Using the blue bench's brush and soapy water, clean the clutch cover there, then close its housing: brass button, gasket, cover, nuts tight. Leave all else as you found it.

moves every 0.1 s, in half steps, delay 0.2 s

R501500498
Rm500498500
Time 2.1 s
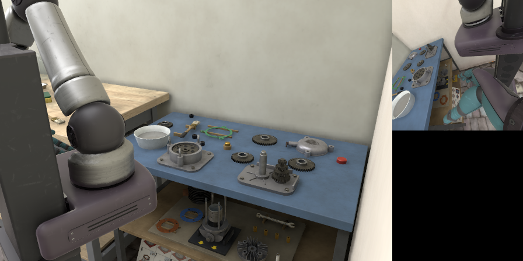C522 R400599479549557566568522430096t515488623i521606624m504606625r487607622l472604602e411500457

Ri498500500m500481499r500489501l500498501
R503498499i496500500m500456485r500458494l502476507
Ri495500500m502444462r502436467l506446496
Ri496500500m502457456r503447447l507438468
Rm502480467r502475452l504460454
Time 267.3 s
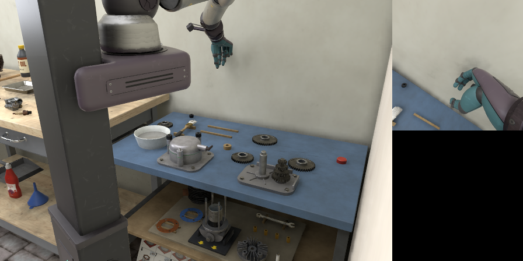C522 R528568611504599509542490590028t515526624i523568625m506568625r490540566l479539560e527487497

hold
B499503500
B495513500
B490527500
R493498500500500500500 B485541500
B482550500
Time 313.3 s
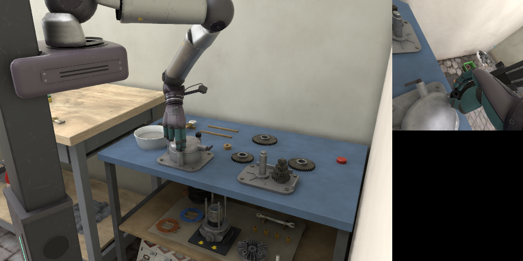C522 R489616509500600501517501401028t515526624i523568625m506568625r490541566l478539559e516507480

R497498498500370500500
R498498496501370498500e480460537
R497498498501370498500
R498498499501370498500e485462522
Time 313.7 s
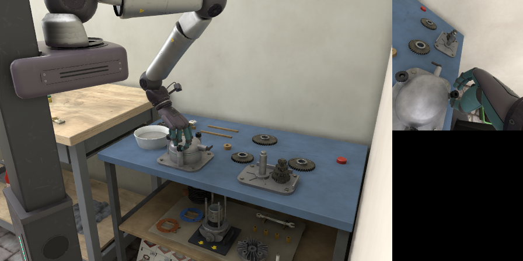C522 R489616509500600501576501435028t515526624i523568625m506568625r490541566l478539559e512499490

R498498499501368498500
R498498496501368498500
R498498496501368498500e499462494
R497498498500370500500
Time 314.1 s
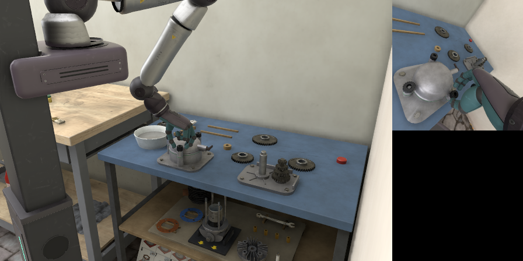C522 R489616509500600501599500517028t515526624i523568625m506568625r490541566l478539559e509492495

R498498499500370500500
R499498497501368498500
R501500496503368499500
R502500494501370498500e498468492
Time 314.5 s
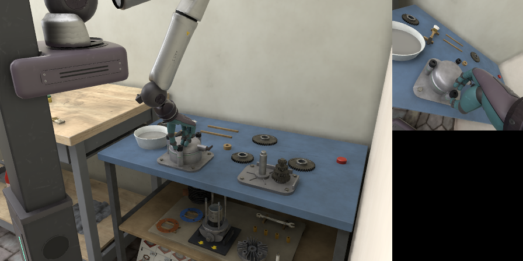C522 R488616509500600500559500581028t515526624i523568625m506568625r490541566l478539559e509485494

R503500495500372500500e478474529
R502500497500372500500
R503500499500370500500e451496573
R503500499498370499500
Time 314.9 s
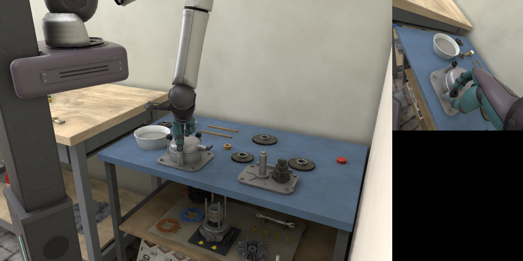C522 R488616509501600501485499599028t515526624i523568625m506568625r490541566l478539559e508479493

R501500498498368499500
R500498500498368499500
R498498499499368502500
R499498502497368501500
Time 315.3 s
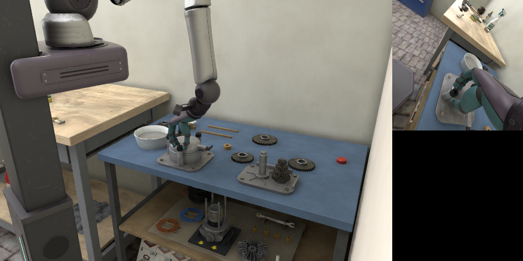C522 R489616509501600501420500560028t515526624i523568625m506568625r490541566l478539559e499479506

R497500501497374501500
R499500502498392499500
R498500499500418500500
R501500498500452500500
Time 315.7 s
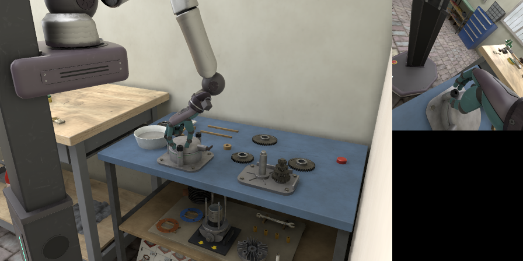C522 R489616509500600501401500487028t515526624i523568625m506568625r490541566l478539559e484483521

hold
hold
hold
R498500499500504500500t500501500i500498500m500497500
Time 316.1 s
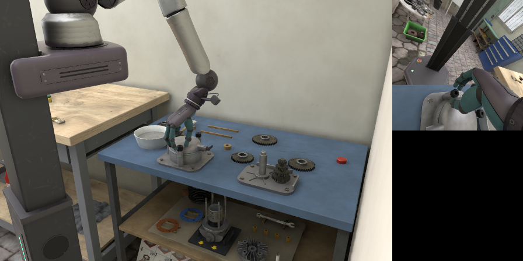C522 R489616509500600501412500452028t515526624i523568625m506568625r490541566l478539559e476484527

R498502499500510500500t500510500i500490500m500495500
R499502497500522500500m500495500
R499502497500534500500t500504500i500495500m500495500e532498481
R499502497502560501500m500499499
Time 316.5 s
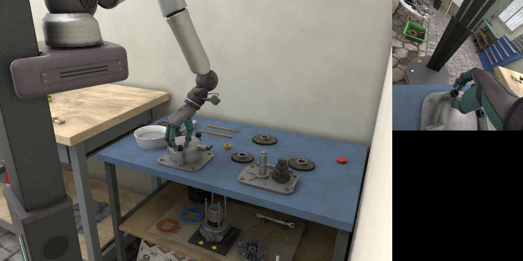C522 R489617509500600500412500453023t515527624i524566625m506565625r490541566l478539559e476485526

R499502497502584501500t502515495i498492497m499492497r500500498l501500499
R502500497502608501500t504530487i497485494m499486493r500500497l501500497
R501500498500620500500t506539480i497479491m499481491
R501498498500628500500i497479491r500500497
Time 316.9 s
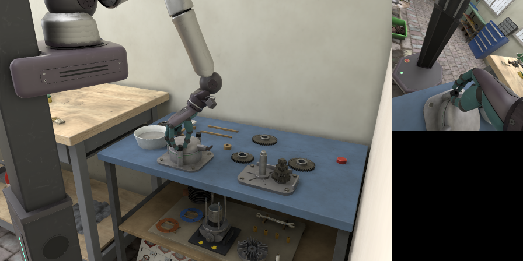C522 R489617509500600500402500482016t515531624i524561626m506563625r490541566l479539559e484484522

R499498497502630501500t504531486i496482493m499485493r500500497l501500498e587478404
R499498497502632501500t503525489i495487495m499487494l501500498
R499498497502632501500t503523491i495488496m499488495r500500497l500500498
R500498500500630500500t503522492m500490496l500500498e557498413
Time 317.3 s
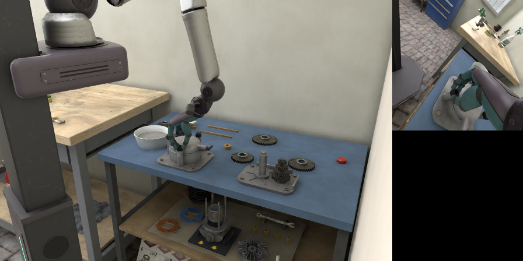C522 R489617509500600500415500553012t515534624i526560625m507562625r490540562l479539556e497480509

R499498502500628500500t502520493i497488496m499491497r500500497l500500498
R501498503500628500500t502521492m499491496l500501498e520518475
R502498501500630500500t502524491r500501498
R503500499500630500500t503526489i498488495m500491495l500501499
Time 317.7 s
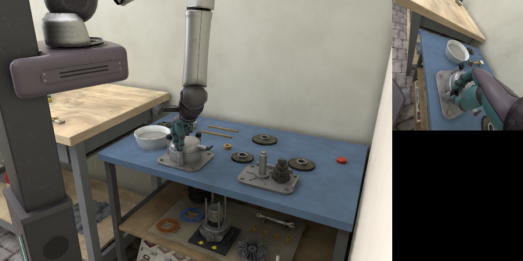C522 R488617509499600501476499597014t516532624i524560626m506561625r490540559l479539553e508479493

R503500499498632499500t503527489i498487495r500501499l500501499
R503500499498632499500m500491496r499501499
R503498499499632497500t503529488i497487495m499490496l500501499
R503498499499632497500r499501499
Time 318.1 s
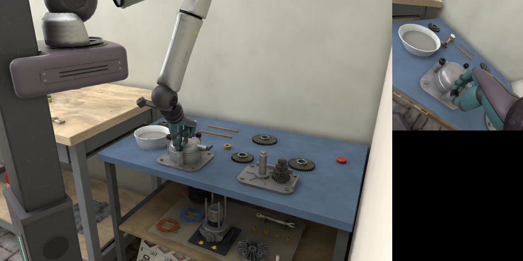C522 R488617509499600501542500591014t516532624i524560625m506560624r490541558l479540552e509485493

R503498499499632497500r500501499e500538507
R504498498498632499500
R504498498500634500500e514544483
R504498498500634500500
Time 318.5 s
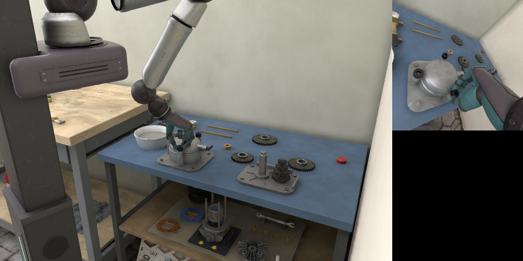C522 R488617509499600501597501526013t515532624i523560625m505560625r490542556l478542551e509491496

R504498498500634500500t503528489
R504498498498632499500e520546460
R504498498498632499500
R504500498500632500500
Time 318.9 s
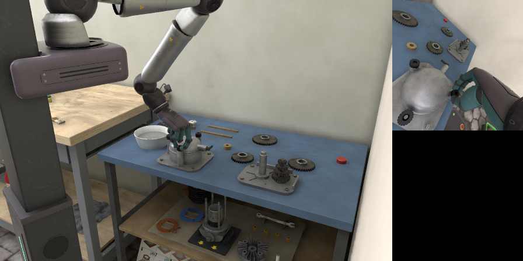C522 R488617509499600501591501459013t515532624i523560625m505560625r490542556l478542551e511498492

R504500498500634500500t503526489i498487495m501491495
R504498498500634500500e524544422
R502498497500634500500m500491496
R503498495500632500500t504527489m499489495
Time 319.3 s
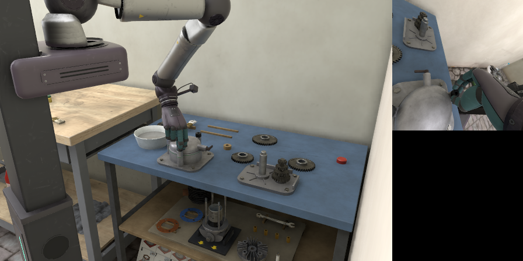C522 R488617509500600501526501404013t515532624i523560625m505561625r490542556l478542551e515505483

R503500495500632500500t504528489i498486495m499488495
R502500497499632502500t504528488
R502498497499632502500
R502500497500632500500
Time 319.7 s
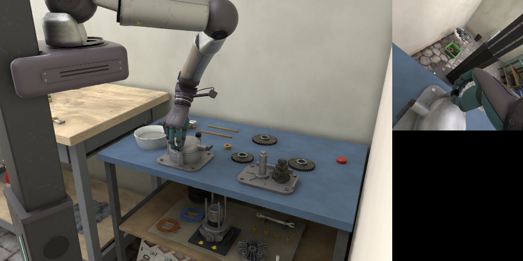C522 R489617509500600501459501409013t514533624i523560625m506562625r490542556l478542551e518512468

R502500497500630500500t505526489e495522364
R501498496500614500500
R502498497502592501500
R502498497500558500500
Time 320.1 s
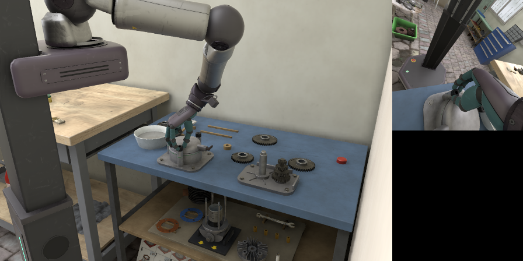C522 R489617509500600500404500473013t514534624i524560626m506562625r490542556l478542551e519516448

Rt504525490
hold
R501500498501502498500
Rt504524491m500488495
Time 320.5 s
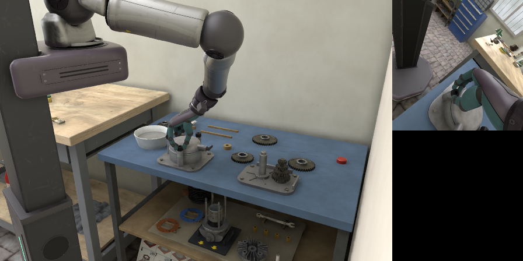C522 R489617509499600500401499515013t514534624i524561626m506562625r490542556l478542551e517517435

Rt504523491
hold
Rt502513495i498492497m500493497
Rt500501500i500499500m500499500
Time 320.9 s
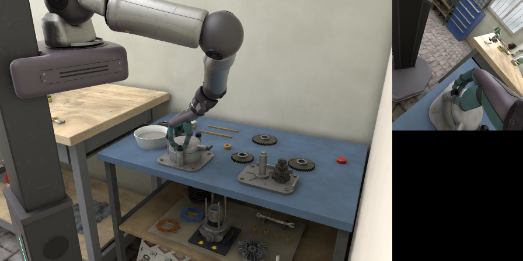C522 R489617509499600501401499517013t514534624i525561626m506562625r490542556l478542551e517517434

Rt500498500i500502500m500502500
Rt500496500i500504500m500504500
Rt500494499i499506499m500505499r500499502l500499501
Rt500494500i499505499m500505499r500499504l500499504
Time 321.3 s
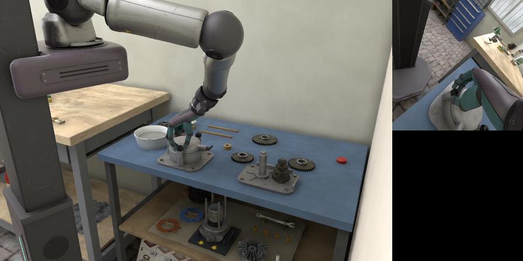C522 R489617509499600501401499517017t514532624i525563626m506565626r490542556l478542551e517517434

Rt500496501m500503500l500499503
Ri500501500m500499500r500499506l501499505
Ri500499500r500499505l500500503
R498498499500496500500r500499505l500500503
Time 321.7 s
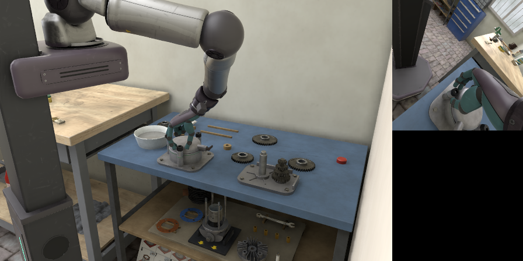C522 R489617509500600501401499516029t514526624i524569625m506570625r490541560l478540554e517517434

R498498499500490500500r500500502l500500502
R498498499500482500500r500500502
R498498499499464497500
R498498499499432497500l501500501
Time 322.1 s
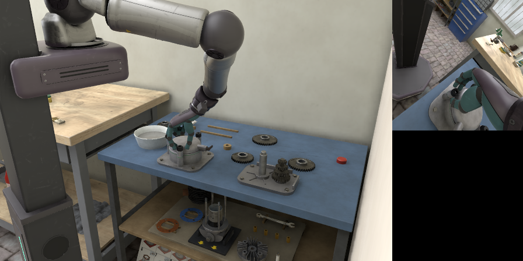C522 R489617509499600501401499514027t514526625i524568625m506568625r490540565l478540557e517517435

R499498502499402497500
R499498502500386500500
R499498502500382500500l500499501
R497498501498380499500
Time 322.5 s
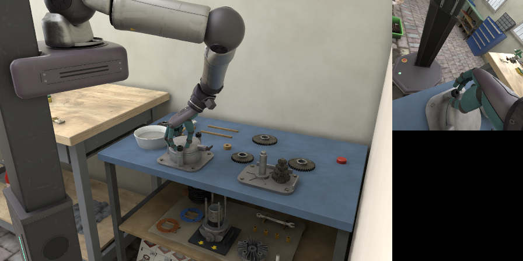C522 R489617509501600501404501472027t514526625i524567625m506568625r490540566l479540559e519516445

R497496501498380499500e490480604
R497498501498380499500
R497498501498392499500
R497500501498416499500
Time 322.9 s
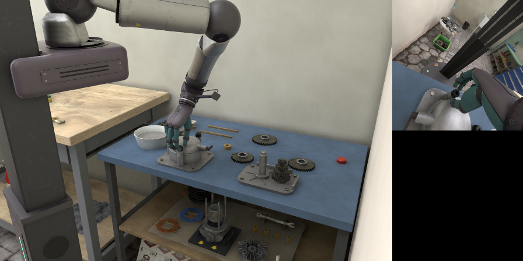C522 R489617509500600501446501416027t515526625i524567625m506568625r490540566l478539560e519512465

R498500499500446500500t500499500
R498500499500474500500
hold
Rt499498500
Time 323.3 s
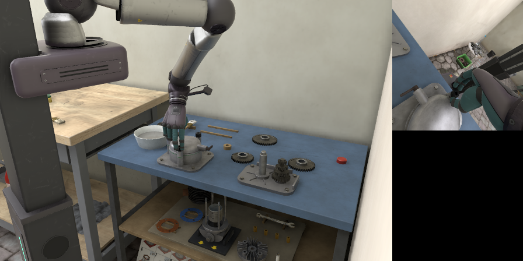C522 R489617509500600500490500400025t516528624i524567625m506568625r490540566l478539560e517509476

hold
Rt499497500
R498500499t499503500i500496500m500496500
R497502498t500504500i500495500
R496504499t501514497i499494499m500494498r500500498l500500499
Rt503529489i498487495m500487494r500500497l501500497
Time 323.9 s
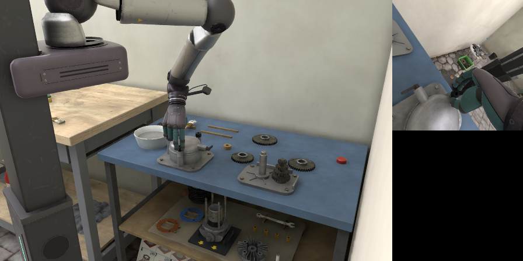C522 R489617509500600500492500400025t515527624i524567625m506567625r490540566l478539560e516508477

Rt505539480i497481492m499481491
Rr500500497
R498500496t504536481m499481491r500500497l501501497
R498500496500510500500i497484494
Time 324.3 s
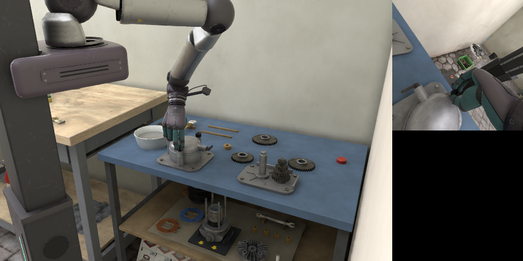C522 R489617510500600500492500400013t516534623i524561624m506563624r490540564l479539557e516509477

R498500496500522500500r500500497
R498500496500534500500r500500497l500500498
R498500496500540500500
R498502496500542500500t502535482r500501497l500500498
